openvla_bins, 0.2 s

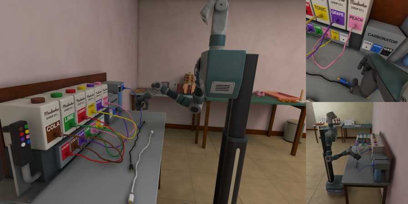R -91 61 1221, -10 98 -20, -99 -7 11, 17, tips 18 24 107, 17 69 108, 6 44 74, -10 41 66, -21 39 59. Base. Camera 1290, 3 -97 -23

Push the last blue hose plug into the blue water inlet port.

127 159 135 123 131 128 45 128 128 128 128 128 128 128 128 128 128 128 128 128 128 128 128 128 128
